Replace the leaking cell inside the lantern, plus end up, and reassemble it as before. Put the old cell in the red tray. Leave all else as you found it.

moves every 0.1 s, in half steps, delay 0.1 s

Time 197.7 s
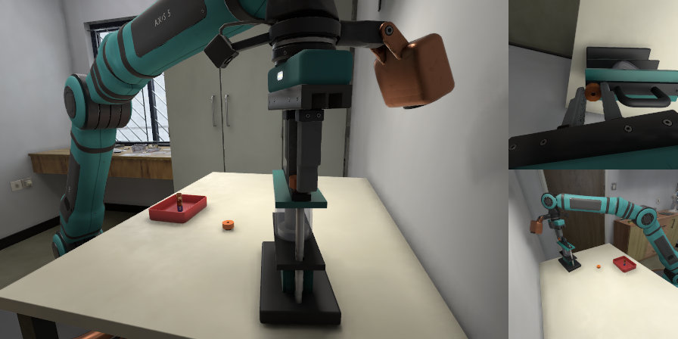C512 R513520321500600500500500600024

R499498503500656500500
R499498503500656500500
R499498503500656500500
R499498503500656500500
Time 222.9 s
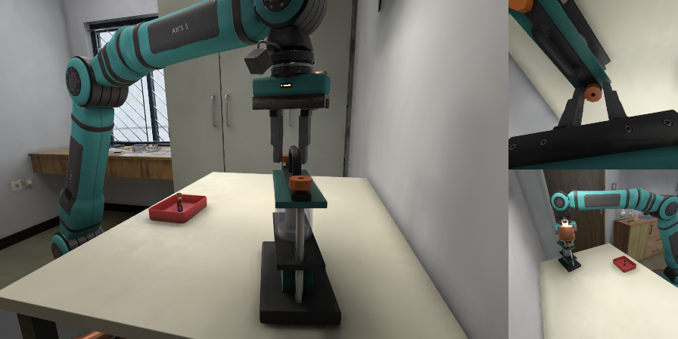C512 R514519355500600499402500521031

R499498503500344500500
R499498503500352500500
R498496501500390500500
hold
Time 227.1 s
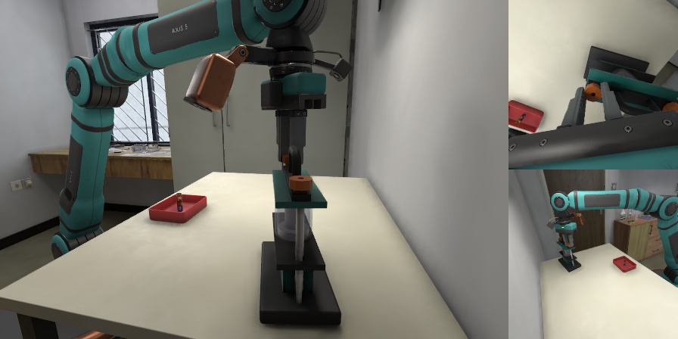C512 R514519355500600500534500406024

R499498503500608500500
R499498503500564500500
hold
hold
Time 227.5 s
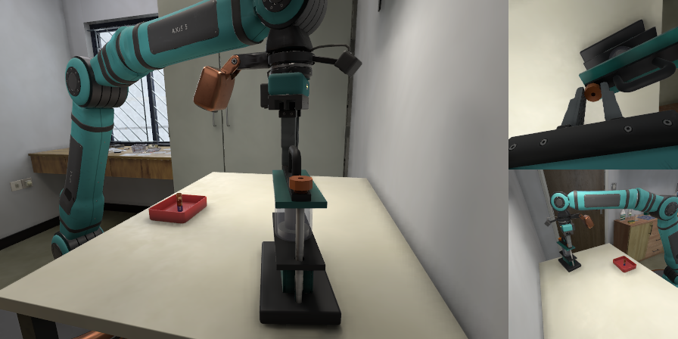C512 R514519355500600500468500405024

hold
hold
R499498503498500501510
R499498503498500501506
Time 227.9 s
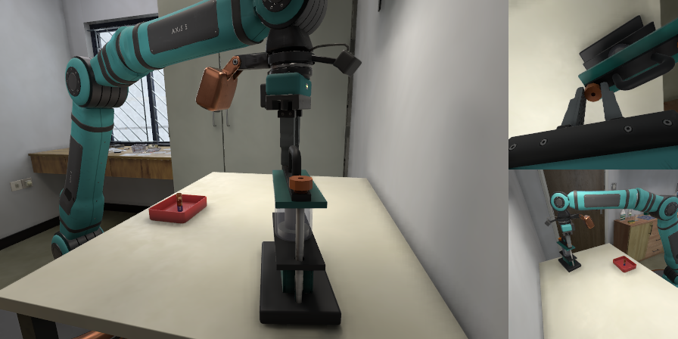C512 R514519355500600501466501406024

hold
hold
R498496501499492498500
R498496501500454500500
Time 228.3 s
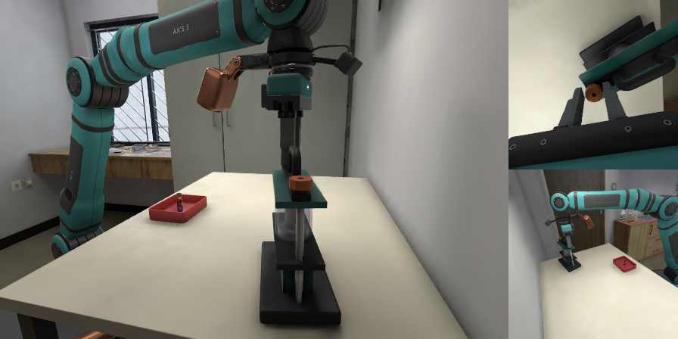C512 R514520355500600500466500406030

R498496501500408500500
R499498503500370500500
R499498503500352500500
R498498504500346500500
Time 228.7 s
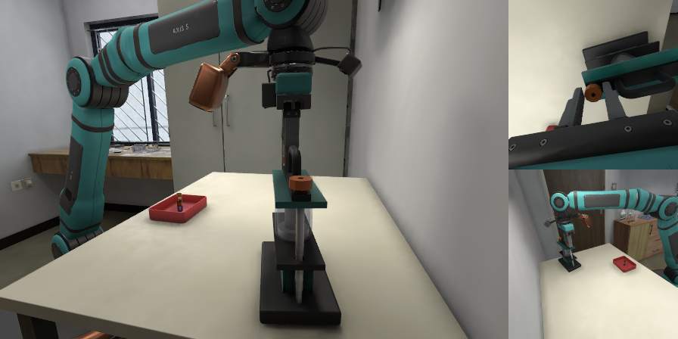C512 R514520355500600500512500401030

R498496504500346500500
R499496503500344500500
R498496501499344498500
R498498501499344498500
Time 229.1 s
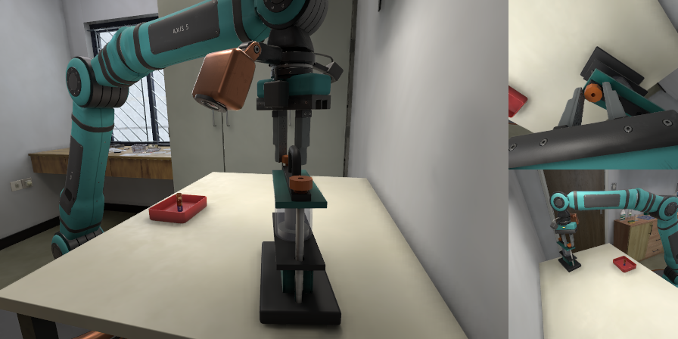C512 R514519355499600500581501442030

R497498502499344498500
R498498504500344500500
R499498503500344500500
R499496503500344500500
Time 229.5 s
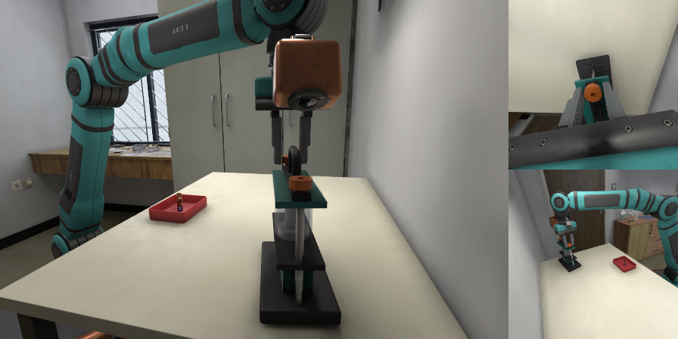C512 R514520355500600500598500521030

R498496501499344498500
R498496501499344498500
R498496501500344500500
R498498501500344500500
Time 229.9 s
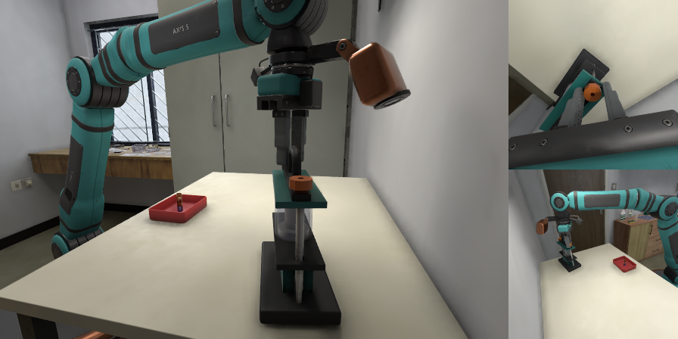C512 R514519355500600500549501587030

R499498503500344500500
R499498503502344499500
R499496503500344500500
R498496501501344502500
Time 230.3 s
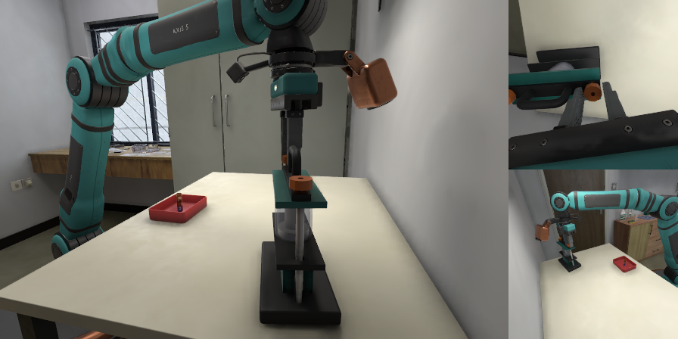C512 R514519355500600499469501595030

R498498501501344502500
R498498501501344502500
R498498501500344500500
R499496503500344500500
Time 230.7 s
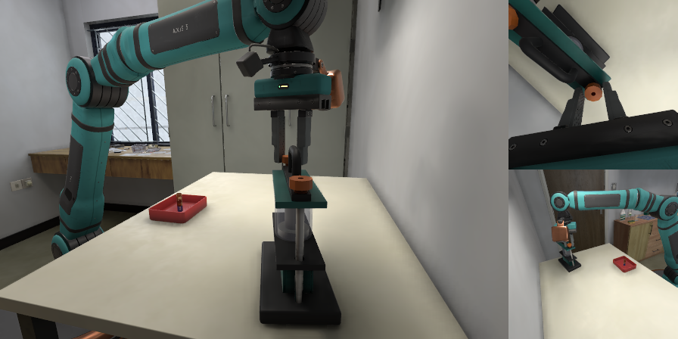C512 R514520355500600500408500540030

R498496504500344500500
R499496503501344502500
R499498503501352502500
R498498501501392502500
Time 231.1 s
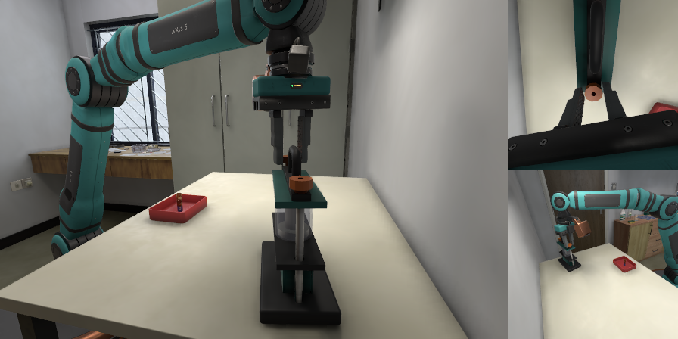C512 R514519355500600500409500459030

R498498501500436500500
hold
hold
hold
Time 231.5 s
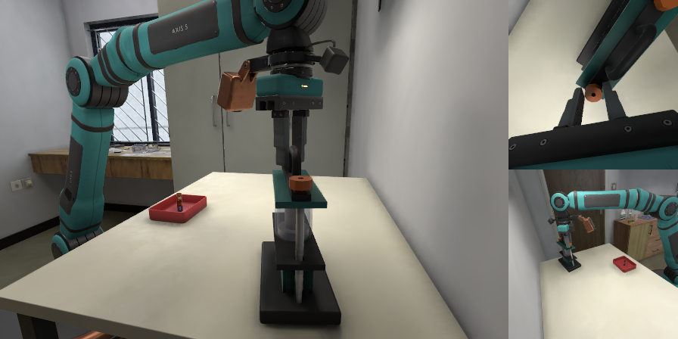C512 R514519355500600500430500428030

hold
R499498503498500501486
hold
hold
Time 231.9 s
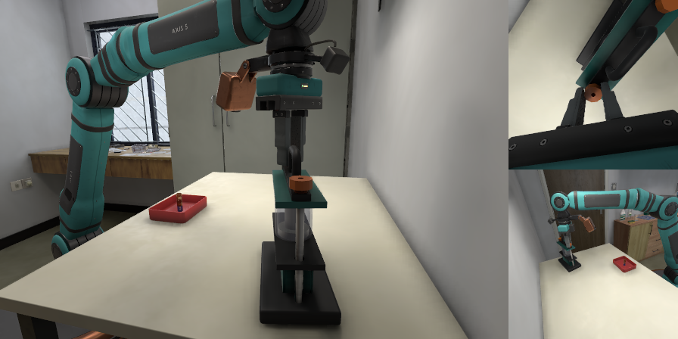C512 R514519355500600500431500428025

hold
R499498503500508500500
R499498503500544500500
R499498503500586500500
R499498503500620500500
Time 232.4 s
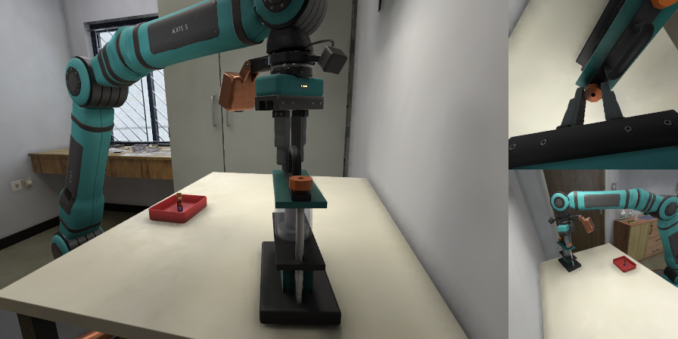C512 R514519355500600500419500441025

R499498503500638500500
R499498503500644500500
R499498503500646500500
R499498503500646500500
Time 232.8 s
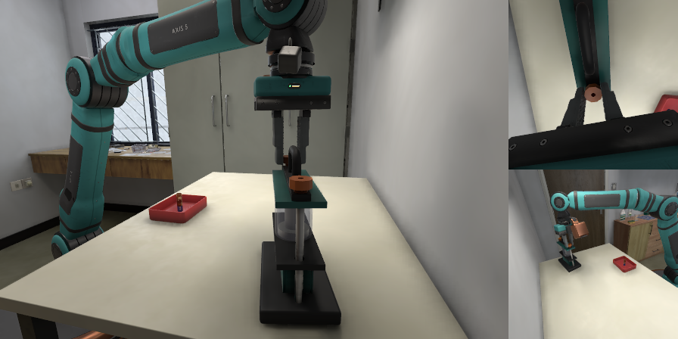C512 R514520355500600500401500512025

R499498503500646500500
R499498503500644500500
R500498504500644500500
R500498504500646500500
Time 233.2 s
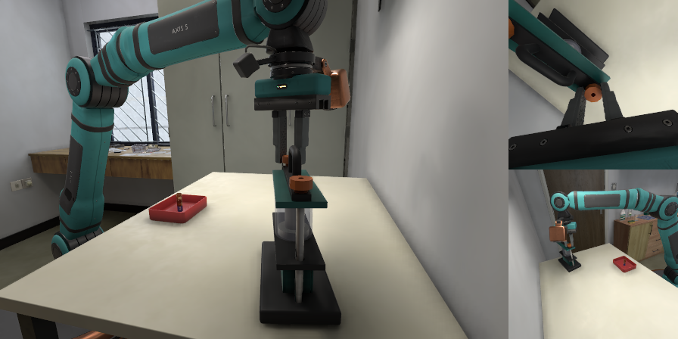C512 R514520355500600500438500578025

R500498504500646500500
R499498503499646498500
R499498503499646498500
R499498503499646498500
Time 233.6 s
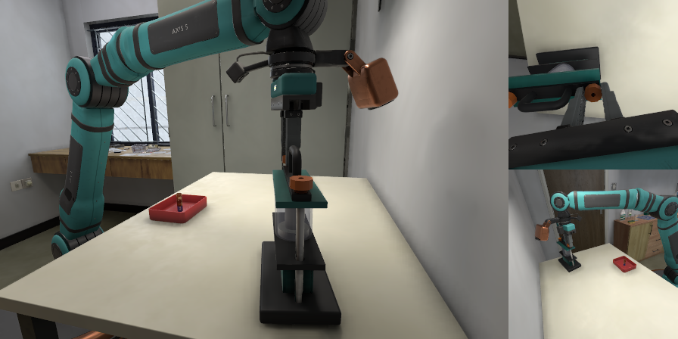C512 R514520355500600500511500599025

R501498502500646500500
R501498502500646500500
R501498502500646500500
R501498502500646500500
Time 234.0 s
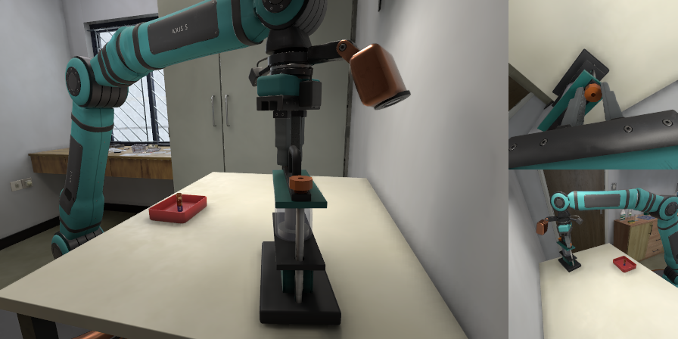C512 R514520355500600500578500563025

R501498502498646501500
R499498503498646501500
R499498503498646501500
R499498503498646501500
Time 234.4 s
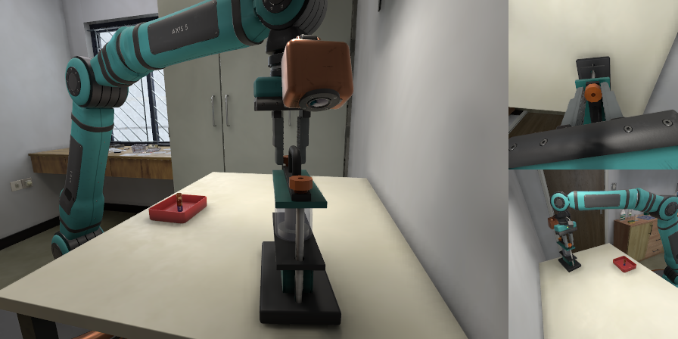C512 R514520355500600500599500489025

R498498501498646501500
R498498501500644500500
R498498501500644500500
R498498501500646500500
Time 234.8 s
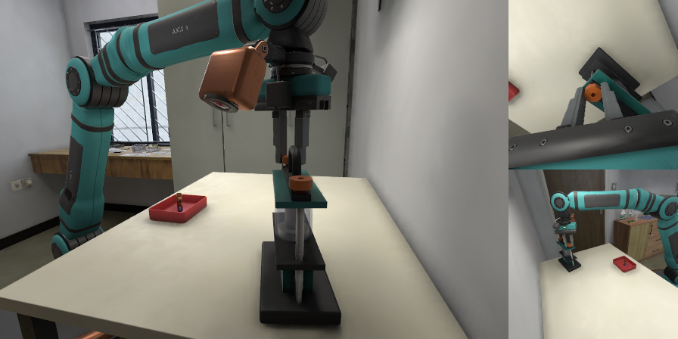C512 R514520355500600500563500423025

R498498501500646500500
R499498503500646500500
R499498503500638500500
R499498503500602500500
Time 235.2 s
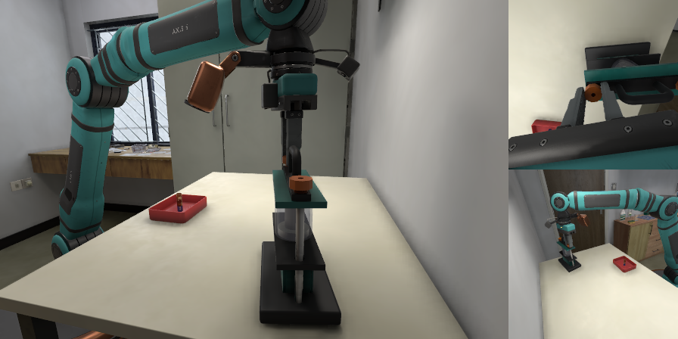C512 R514520355500600500500500400025

R499498503500560500500
hold
hold
hold
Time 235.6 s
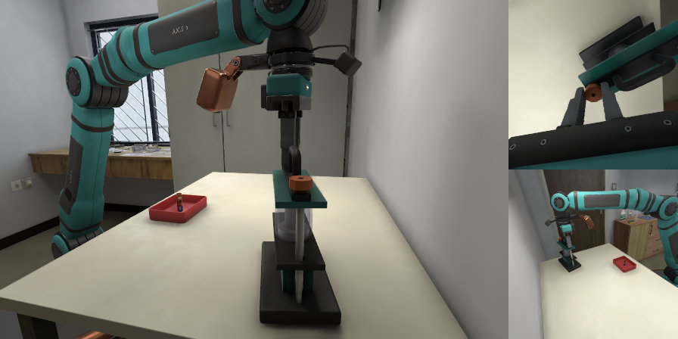C512 R514520355500600500466500406025

hold
R498498504500500500510
R498498504500500500506
R497496502500492500500
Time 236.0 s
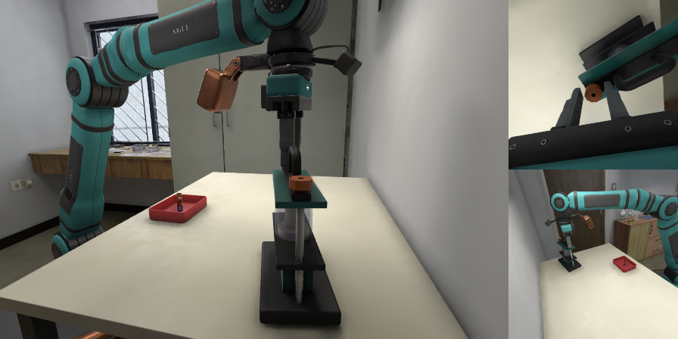C512 R514520355500600500465500406031

R498496501500454500500
R498496501500408500500
R499498503500372500500
R499498503500354500500
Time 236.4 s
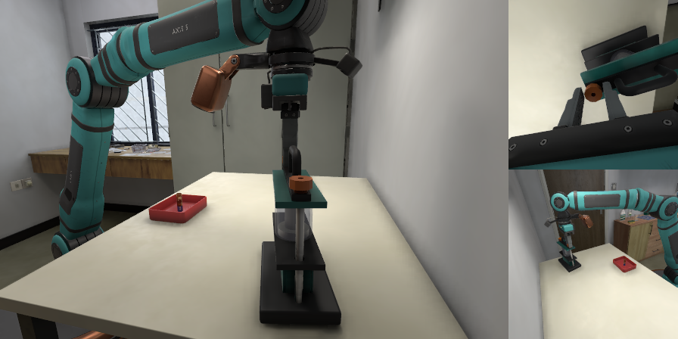C512 R514520355500600500501500400031

R499496503500348500500
R499496503499344498500
R498496501499344498500
R497498502499344498500
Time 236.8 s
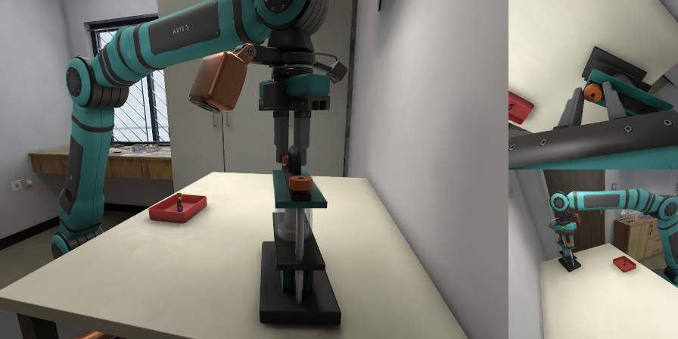C512 R514520355500600501574500433031

R497498502497344499500
R499498503498344501500
R499496503500344500500
R499496503500344500500
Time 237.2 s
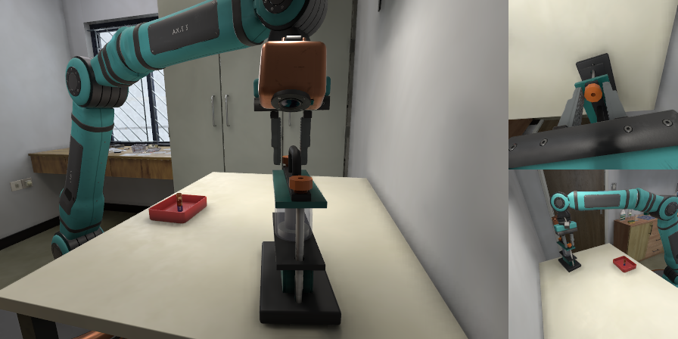C512 R514520355499600500600501510031

R498498501500344500500
R497496502499344498500
R498498501500344500500
R498496501502344499500
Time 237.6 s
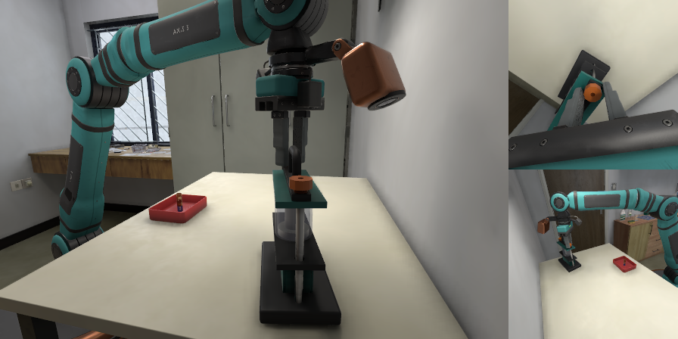C512 R514520355500600499559501581031

R499498503502344499500
R499498503502344499500
R498496504500344500500
R498496501500344500500
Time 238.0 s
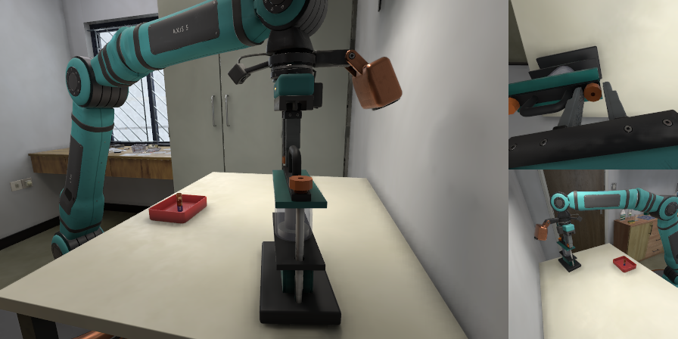C512 R514520355500600500480500598031

R498496501500344500500
R498498501500344500500
R499498503500344500500
R499498503501344502500
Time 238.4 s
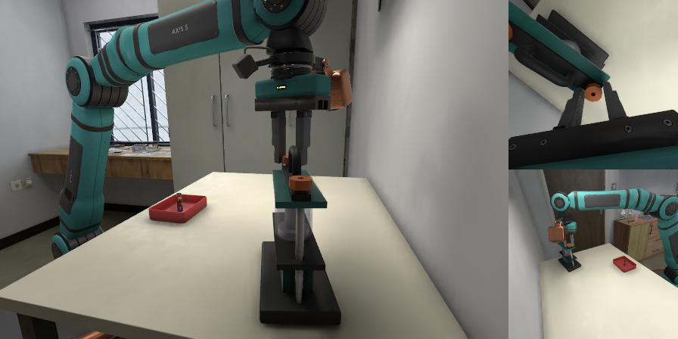C512 R514520355500600500419500559031

R499496503501344502500
R498496501501344502500
R498498501500344500500
R498498501500352500500
